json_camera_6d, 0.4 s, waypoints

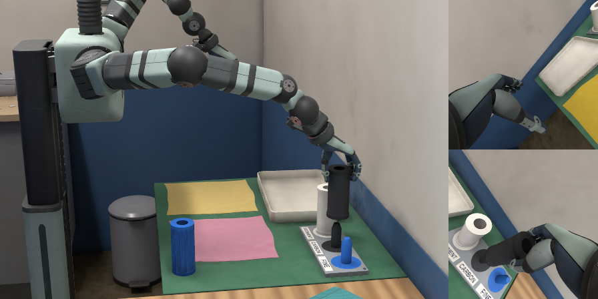R 277 65 1693, 2 95 30, 96 -10 26, 50, tips 13 12 105, 18 77 107, 3 72 105, -10 72 103. L 9 -208 2133, 1 95 31, -99 4 -10, 81, tips 13 10 103, 18 -89 104, 3 -89 105, -11 -90 102. Base. Camera 780, -1 -95 -30
{"right": {"position": [0.277, 0.065, 1.693], "rotation": [-0.275, -0.287, 0.918, 0.961, -0.101, 0.256], "gripper": 0.050, "thumb": [0.013, 0.012, 0.105], "index": [0.018, 0.077, 0.107], "middle": [0.003, 0.072, 0.105], "ring": [-0.010, 0.072, 0.103]}, "left": {"position": [0.009, -0.208, 2.133], "rotation": [0.110, 0.302, -0.947, -0.994, 0.044, -0.102], "gripper": 0.081, "thumb": [0.013, 0.010, 0.103], "index": [0.018, -0.089, 0.104], "middle": [0.003, -0.089, 0.105], "ring": [-0.011, -0.090, 0.102]}, "base": [0.000, 0.000, 0.000]}

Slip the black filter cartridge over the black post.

{"right": {"position": [0.276, 0.084, 1.698], "rotation": [-0.276, -0.285, 0.918, 0.961, -0.101, 0.257], "gripper": 0.035, "thumb": [0.011, 0.027, 0.102], "index": [0.018, 0.075, 0.107], "middle": [0.004, 0.061, 0.103], "ring": [-0.010, 0.072, 0.103]}, "left": {"position": [0.009, -0.208, 2.133], "rotation": [0.110, 0.301, -0.947, -0.994, 0.044, -0.102], "gripper": 0.081, "thumb": [0.013, 0.010, 0.103], "index": [0.018, -0.089, 0.104], "middle": [0.003, -0.089, 0.105], "ring": [-0.011, -0.090, 0.102]}, "base": [0.000, 0.000, 0.000]}
